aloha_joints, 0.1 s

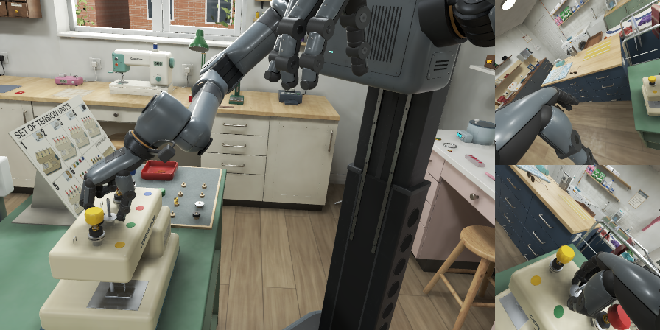R joints 38 28 -54 81 9 -73 80, 659 -125 206, 3 -1 -100, 93 -37 3, 21, tips 16 27 124, 25 66 124, 6 64 125, -14 43 57. L joints 37 67 -12 127 61 -95 48, 549 258 541, 0 0 -100, -100 0 0, 96, tips 17 13 122, 29 -106 123, 6 -107 125, -18 -107 121. Torso joints 865. Camera 858 515 597, -59 -70 -40, -78 62 6
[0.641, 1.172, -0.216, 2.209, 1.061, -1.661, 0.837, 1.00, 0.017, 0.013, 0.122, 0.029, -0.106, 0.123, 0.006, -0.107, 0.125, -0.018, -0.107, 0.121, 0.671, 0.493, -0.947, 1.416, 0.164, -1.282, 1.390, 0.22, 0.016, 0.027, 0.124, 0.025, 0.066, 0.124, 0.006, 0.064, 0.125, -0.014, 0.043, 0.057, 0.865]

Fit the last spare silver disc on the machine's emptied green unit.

[0.642, 1.172, -0.217, 2.208, 1.061, -1.661, 0.836, 1.00, 0.017, 0.013, 0.122, 0.029, -0.106, 0.123, 0.006, -0.107, 0.125, -0.018, -0.107, 0.121, 0.673, 0.492, -0.949, 1.412, 0.166, -1.279, 1.390, 0.24, 0.016, 0.026, 0.124, 0.025, 0.066, 0.124, 0.006, 0.065, 0.125, -0.014, 0.041, 0.057, 0.865]
